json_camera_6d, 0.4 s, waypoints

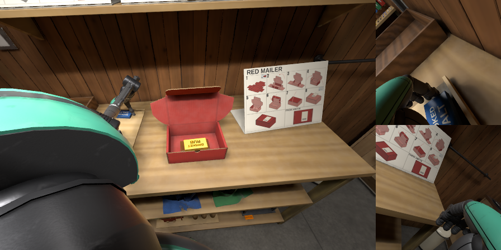R 488 222 327, 13 50 86, 36 -83 42, 72, tips 15 3 125, 21 90 126, 4 90 125, -12 91 122, -28 92 108. L -359 -66 833, 0 72 70, 100 7 -7, 95, tips 15 9 124, 20 -99 126, 3 -103 126, -13 -104 122, -27 -99 105. Base. Head 40 42. Camera 1406, -2 -72 -69
{"right": {"position": [0.488, 0.222, 0.327], "rotation": [-0.922, -0.257, 0.290, 0.365, -0.829, 0.424], "gripper": 0.072, "thumb": [0.015, 0.003, 0.125], "index": [0.021, 0.090, 0.126], "middle": [0.004, 0.090, 0.125], "ring": [-0.012, 0.091, 0.122], "little": [-0.028, 0.092, 0.108]}, "left": {"position": [-0.359, -0.066, 0.833], "rotation": [0.094, -0.695, 0.712, 0.996, 0.067, -0.066], "gripper": 0.095, "thumb": [0.015, 0.009, 0.124], "index": [0.020, -0.099, 0.126], "middle": [0.003, -0.103, 0.126], "ring": [-0.013, -0.104, 0.122], "little": [-0.027, -0.099, 0.105]}, "base": [0.000, 0.000, 0.000], "head": [0.703, 0.737]}

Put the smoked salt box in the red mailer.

{"right": {"position": [0.490, 0.221, 0.326], "rotation": [-0.922, -0.257, 0.290, 0.365, -0.829, 0.424], "gripper": 0.072, "thumb": [0.015, 0.003, 0.125], "index": [0.021, 0.090, 0.125], "middle": [0.004, 0.090, 0.125], "ring": [-0.012, 0.091, 0.122], "little": [-0.028, 0.092, 0.109]}, "left": {"position": [-0.359, -0.066, 0.833], "rotation": [0.094, -0.696, 0.712, 0.996, 0.067, -0.066], "gripper": 0.073, "thumb": [0.015, -0.001, 0.124], "index": [0.021, -0.095, 0.126], "middle": [0.004, -0.093, 0.126], "ring": [-0.013, -0.092, 0.122], "little": [-0.027, -0.093, 0.108]}, "base": [0.000, 0.000, 0.000], "head": [0.700, 0.737]}
